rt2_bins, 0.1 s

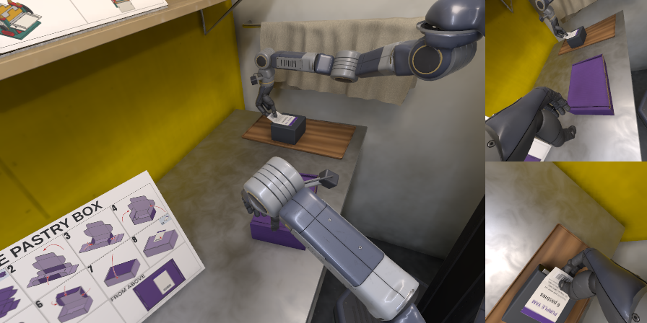R 488 -548 90, -52 25 -81, 73 -36 -58, 0, tips 16 39 124, 24 51 125, 6 51 123, -9 40 60, -21 39 54. L 489 73 164, 0 0 -100, -28 96 0, 31, tips 15 -24 124, 21 -70 126, 4 -70 126, -12 -70 122, -27 -73 109. Base. Camera 458 470 640, 15 -78 -61, -99 -9 -12

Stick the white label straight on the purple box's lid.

0 128 128 129 128 128 128 254 128 126 128 128 128 128 128 128 128 127 129 127 128 129 127 128 128 128 128 128 128 172 128 128 128 128 128 128 128 128 128 128 128 128 128 128 128 128 128 128
